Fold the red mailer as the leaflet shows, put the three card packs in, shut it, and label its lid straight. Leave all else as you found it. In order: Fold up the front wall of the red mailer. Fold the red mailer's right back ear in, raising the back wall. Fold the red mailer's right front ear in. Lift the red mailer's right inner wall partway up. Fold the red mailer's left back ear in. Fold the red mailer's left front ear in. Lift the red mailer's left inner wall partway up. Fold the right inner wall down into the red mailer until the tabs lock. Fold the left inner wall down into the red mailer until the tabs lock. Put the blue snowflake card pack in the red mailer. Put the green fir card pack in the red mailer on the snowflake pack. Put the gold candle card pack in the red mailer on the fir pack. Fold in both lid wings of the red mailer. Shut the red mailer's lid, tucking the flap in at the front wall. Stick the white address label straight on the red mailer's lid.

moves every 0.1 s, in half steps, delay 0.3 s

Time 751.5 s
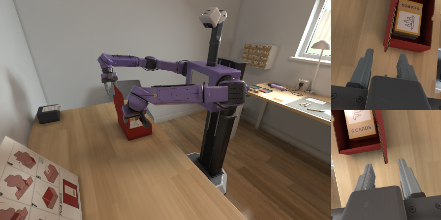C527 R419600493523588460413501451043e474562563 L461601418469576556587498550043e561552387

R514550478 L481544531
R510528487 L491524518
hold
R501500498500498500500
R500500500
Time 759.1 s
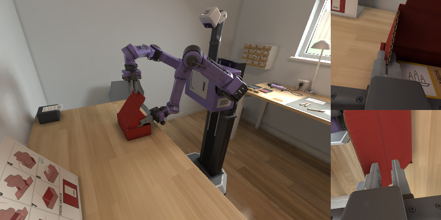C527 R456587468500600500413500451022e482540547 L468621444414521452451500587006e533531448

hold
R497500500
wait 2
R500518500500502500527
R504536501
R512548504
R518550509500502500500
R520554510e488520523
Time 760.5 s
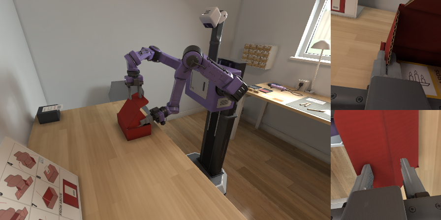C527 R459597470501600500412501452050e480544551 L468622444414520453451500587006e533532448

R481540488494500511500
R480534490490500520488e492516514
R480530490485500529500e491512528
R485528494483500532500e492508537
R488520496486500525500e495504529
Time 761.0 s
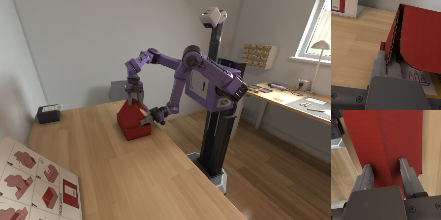C527 R457606469499600499412499452047e479547551 L468622444414521452451500587006e533532448

R494516498e497504518 L499498502500500500516
R496512499496500505500
hold
hold
L504502501501500498500
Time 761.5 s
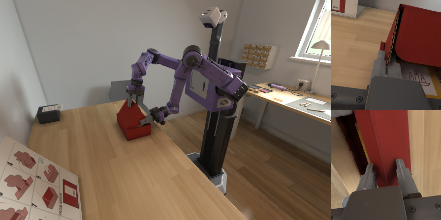C527 R455608468482598490414479453036e478548556 L468622444414520452451500587006e533532448

L523502512502502494500e505496476
L545500527506502489500e511488466
L559496537510502483500e519478459
L561494536511502478500e524472458
L548496523511500478500e525474456
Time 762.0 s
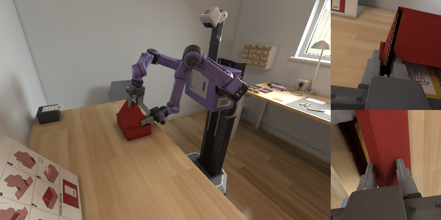C527 R455609468481597489414478454036e478548556 L468621445414521453451500587022e533531448

R498504499500500503500 L534496501511500478500e528476446
R502510501497500508500 L531492463517500468500
R506516505494500515500 L537484425526500452500
R511526508488502526500 L536476399531500439500
R517534510482502537500 L530470390536500432500
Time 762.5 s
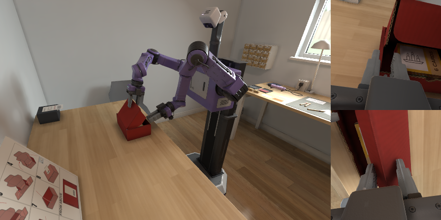C527 R455609468480597489414478454036e478549556 L479621451418535455452500588022e537527439

R520544513476500545500e499506542 L521464393540500430500e659498357
R522552514473500549500e495512536 L512460401539500435500e631514393
R520554513471498551500e494520525 L503468432532502454500e584516436
R518554509475498544512 L501482463519502474500e540510470
R520544510494500508500 Le512504491
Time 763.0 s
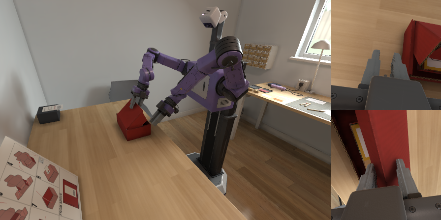C527 R457613469463591481420458457036e478548562 L486616432440572465452502588022e562520408

R525532514517500468519
R525520514534500435500e502496481
R526516515542500421504e499504472
R524512511540500420500e496518459
R520510507537500428500
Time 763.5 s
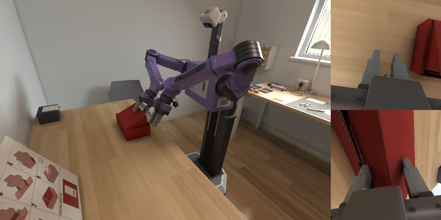C527 R461623471447580472430440462056e477550565 L487612424456586477453500588022e573522399

R515514504527498445500
R512518501518498463500
R507522500 L500500500
R504522501
hold
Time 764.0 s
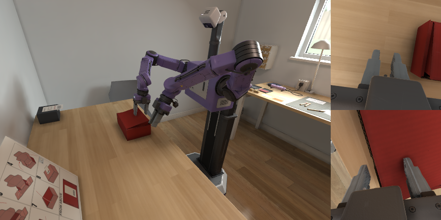C527 R465625474492600496412491453060e476552558 L486612423456586476453500588022e573522399

R502512501
hold
hold
hold
hold
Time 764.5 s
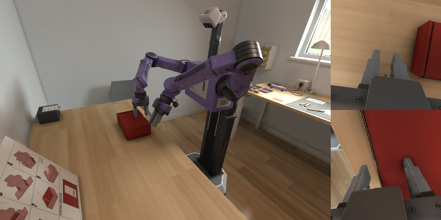C527 R466628474500600500412500452060e476554555 L486612423456586476453500588022e573522399

hold
R506458502
R509420504e510462510
R508416503e510462510
R506446505
R503478502
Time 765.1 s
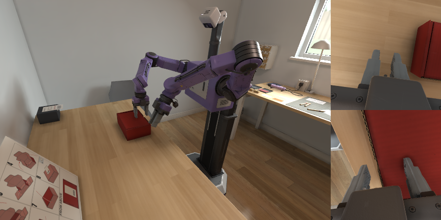C527 R466626474500600500412500452060e476554555 L486612423456587476453500588022e573522399

hold
hold
hold
B499500496
R500500500 B497500486
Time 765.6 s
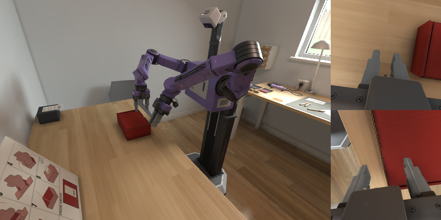C527 R467617474500600500412500452060e477549557 L486612423456587476453500588022e573522399

B493500470
R499500504 L499498504 B490500454
B487501441
B485501432
R500500503500502500500 L500500503 B483501427
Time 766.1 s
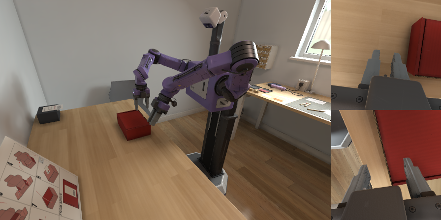C527 R467617481500600500410500457060e480549561 L483613429455587479457500590022e570522400

L499500502 B483501425
B483501426
R500498500 B485501431
L500500500 B487501440
B489501451
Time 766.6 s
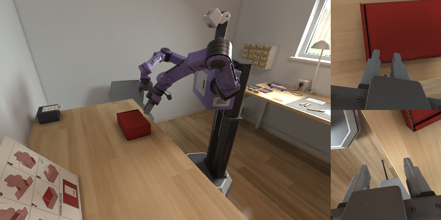C527 R471617515500600500402500482060e502549587 L474612460451587491481500598022e551522410

B492500466
R500500497 L501500496 B496500482
R498500496 B503500491
R496502495500498500500 L499502494 B514500486
R497502498 L497502498 B528500471
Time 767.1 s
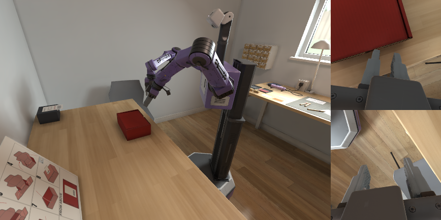C527 R478617537500600500400500499060e525549605 L472612483450586499499500600022e537522421

B541499454
R492506507 L492504507 B552497441
B560496433
R498502506 L498500506 B565496431
R500500503500502500500 B565496432
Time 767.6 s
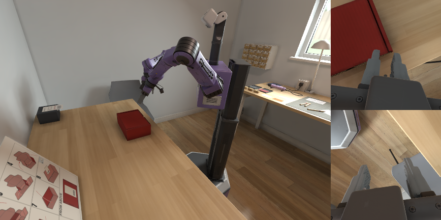C527 R469617549500600500400500508060e523549611 L457612496450586505508499600022e521522427

B562496433
B556497439
R504498501500500500500 L504498501 B548498450
L504498498500500500500 B536498462
R504496495 B522499475
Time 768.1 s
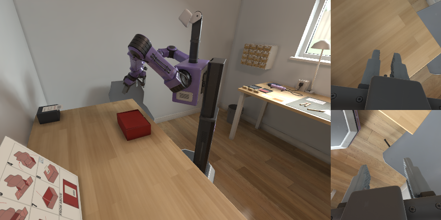C527 R449617588500600500405500533060e517549634 L425612539453587516532500595022e471522456

R505496494 L505496494
R504496491 L506494492
R503496492
hold
hold
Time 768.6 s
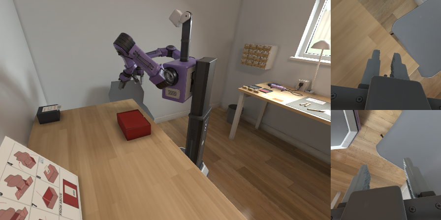C527 R444618605500600500409500542060e516549646 L415613558455587520541500591022e449522475

hold
hold
hold
L457506467480504510510
L409516438458506519500
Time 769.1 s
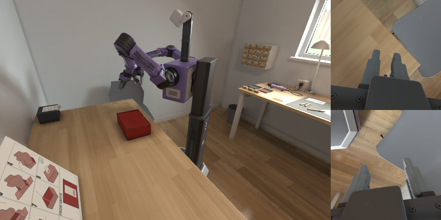C527 R444617604500600500409500541060e516549645 L415612557455587521541500591022e449522473

L370522414441508528500
L357522404434510531500
L353522399433510532500
L354520397433510532500
L354520397433510532500
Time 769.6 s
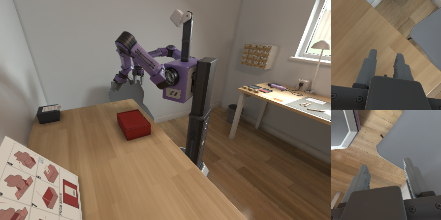C527 R444617603500600500409500541060e516549645 L402615548447585504543522587032e450521477

L355520400433510532500
L356520401433510532500
L358520403433510532500
L360520404434512531500
L360520404434512531500
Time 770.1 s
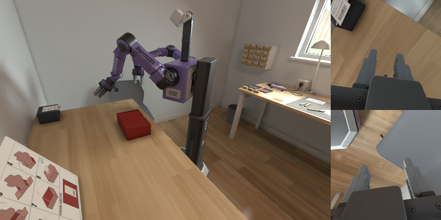C527 R444617603500600500409500541060e516549645 L373619528430566474539566564032e447523493

L360520404436512532500
L369518411440510530500
L404512438456508522500
hold
hold
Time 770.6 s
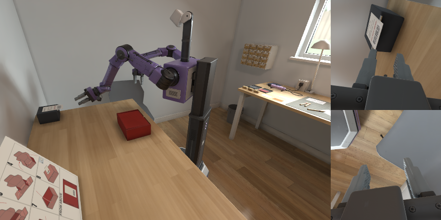C527 R444617603500600500409500541060e516549645 L345624509417534456525593525032e440538508

L497498498
hold
hold
L481506488
L464510481
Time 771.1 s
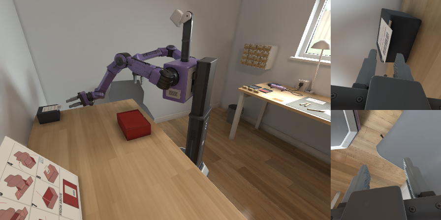C527 R444617603500600500409500541060e516549645 L336624503414521454519598510032e436549512

L451512473
L448514473
L461510478
hold
hold
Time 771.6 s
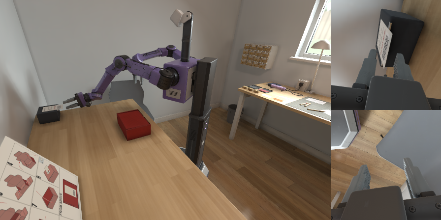C527 R444617603500600500409500541060e516549645 L330626500414521454519598510032e434553510

hold
hold
L500500500500500500468
hold
hold
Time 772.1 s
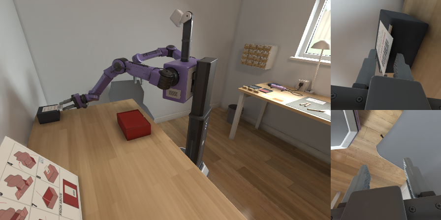C527 R444617603500600500409500541060e516549645 L327627498414521454519598510032e433557508

hold
hold
hold
L517462510
L536416519e526406495
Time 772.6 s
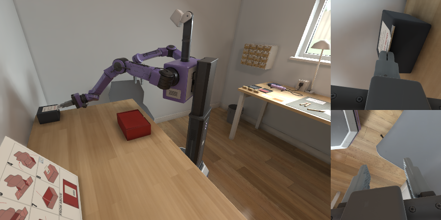C527 R444617603500600500409500541060e516549645 L327626497413520454518598510000e433557508

L556372532
L575360539500500500500
L595390554
L612432567
L627468578
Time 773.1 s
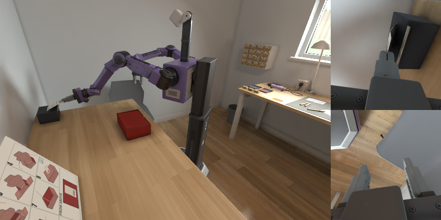C527 R444617603500600500409500541060e516549645 L330617500414521455519598510000e436546508

L636486583
L642494585
L642496585
L642500585e568470549
L642502585e568476546
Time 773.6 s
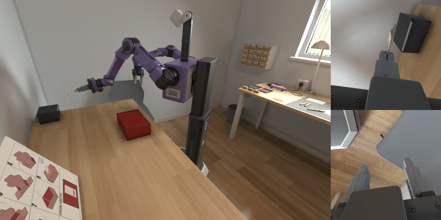C527 R444617603500600500409500541060e516549645 L355602515413521455519598510000e450527514

L642502585e566482542
L634500581e550486530
L598500559e528492516
L556500532
hold
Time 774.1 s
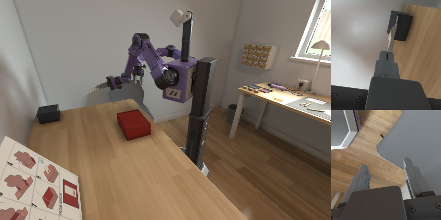C527 R444617603500600500409500541060e516549645 L380602530413521455519598510000e463521524

hold
L502500501
hold
hold
B500500501
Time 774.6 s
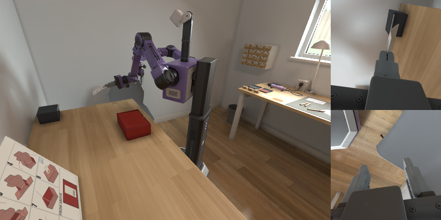C527 R444617603500600500409500541060e516549645 L392602537413521455519598510000e467520526

B498500506
B494500515
B489500526
R501498496 L502498494 B485500536
B482499545
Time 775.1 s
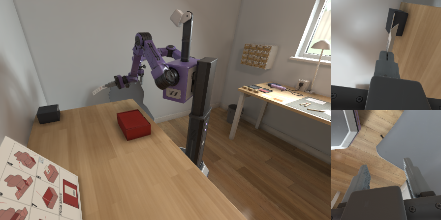C527 R443617602500600500408500540060e515549645 L392602536414521453519598510000e467520525

L501500496 B478499554
R500500497 B475499561
L502500497 B473499567
B471498573
B469498578
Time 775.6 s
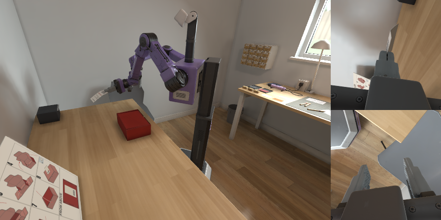C527 R441617580500600500403500524060e506549635 L402602506423521440517598513000e476520510

B468498580
L501498498 B469498581
B469498581
R500500500 B470498578
B472498573
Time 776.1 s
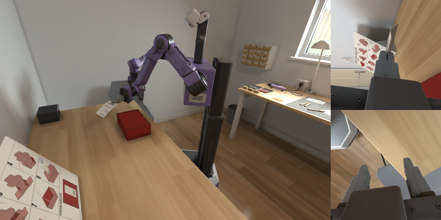C527 R447617542500600500400500497060e494549614 L430602460443521421512598517000e499520486

B474498567
B477499560
L498500503 B480499552
R498500503 B484499543
R498500503 B488499534
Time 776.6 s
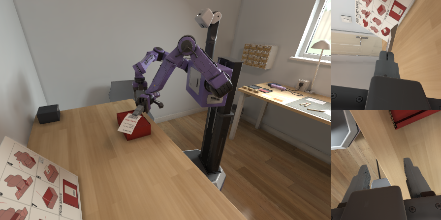C527 R460617512500600500404500472060e487549591 L464602428464521409508598520000e528520468

L498500503 B492500522
B496500512
R498502503 L496500505
hold
hold
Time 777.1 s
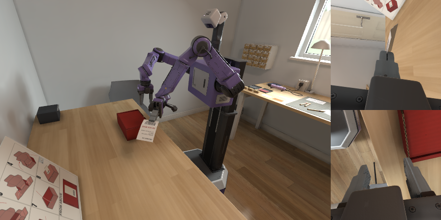C527 R471617497500600500409500459060e487549579 L487602414477521405505598521000e544520463

hold
hold
L500500500
hold
hold
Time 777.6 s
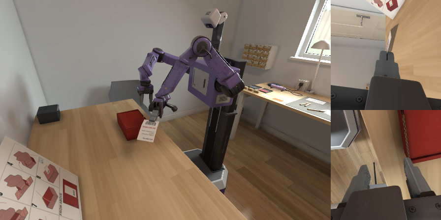C527 R471617497500600500409500458060e487549578 L487602414478521405505598521000e545520463

R495496549499500504500 L479502544502518497500
R491492598497500508500e509494604 L460502590505538496500
R487488643497500510500e519496647 L441504631508554493500
R488486662494500511500e531508661 L433502648509560494500
R487488663496500512500e545514662 L432504649509560494500e510492507
R488488659497500510500e558524659 L432508647510560493500e503496490
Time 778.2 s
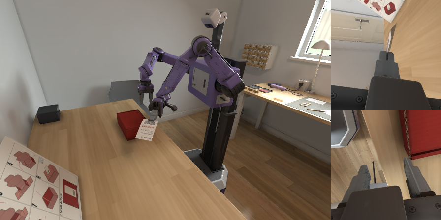C527 R471617499499600500409499458060e487548584 L486603417474522406506598521000e545520465

R486488658497500510500e573534653 L430508645510562493500e500500487
R487488660497500510500e585546647 L429506647510564493500e497502490
R487488663497500510500e596556638 L429504650509564494500e495504494
R489488654497500510500e599562618 L434504643509560494500
R493492612500500507500 L453504605506544495500
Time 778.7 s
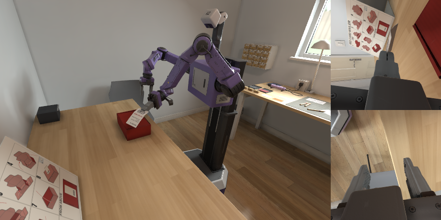C527 R468614533490599496410489458060e496551616 L471604448438530427521595522000e547518466

L472502557
hold
R499500504
hold
hold
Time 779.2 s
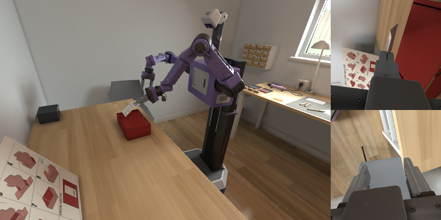C527 R466612560484598493411482459060e513561638 L460605473418536454531593517000e546519466

R465500466496520499460 L500520503
R432500431488540499460 L500542503
R400500400484556498460 L502560501
R390500387484562498480e414458392 L501566498e464542505
R388500383481564498500 L508568503e461546495
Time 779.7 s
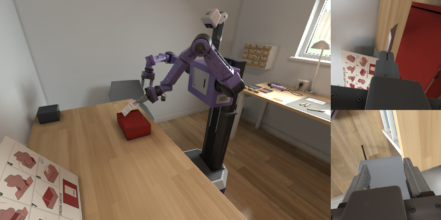C527 R465612560484599494411483459059e512561637 L459605473418536456532593517000e546519466

R393498379481566498500 L512564507e462546494
R406498372480568500500 L512560507e464546491
R421500362480570500500 L511554506e468544489
R447500352480570500500 L508538503e477534488
R471500345480570500500 L504522501
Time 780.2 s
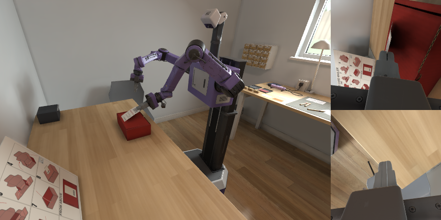C527 R444612539483598491401483501000e496553617 L460618474418536456532593517000e539527467

R497498342480568500500
R514498342480566500500e492486368
R524496342480564500500e502490368
R528500343481564498500e510498364
R531504343481562498500e519504359
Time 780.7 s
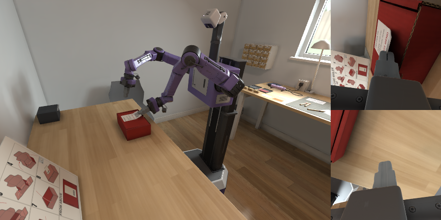C527 R434613511479597488413487548000e487549589 L461625475418536456532593517000e534533465

R531514346481558498500e526516356
R534544363486546499500e529534372
R536574387490530500500
R528578426494516501500
R516562462
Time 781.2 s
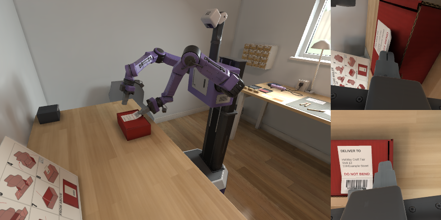C527 R439613480475596486441496581000e489548562 L462625475418536456532593517000e534533465

R505542486
R501532498
R501522498
R501508498
R501492498
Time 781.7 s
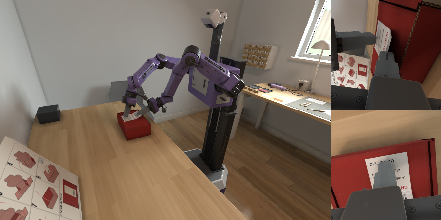C527 R443625465473595486453500588000e493556547 L462625475418536456532593517000e534533465

R506476502
R532472517e493466532
R559480532
R559500532
R537514521
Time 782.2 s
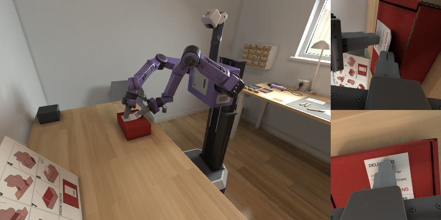C527 R443626465473595486453500588000e493556547 L462625475418536456532593517000e534533465

R516524509
R503528502
hold
hold
hold
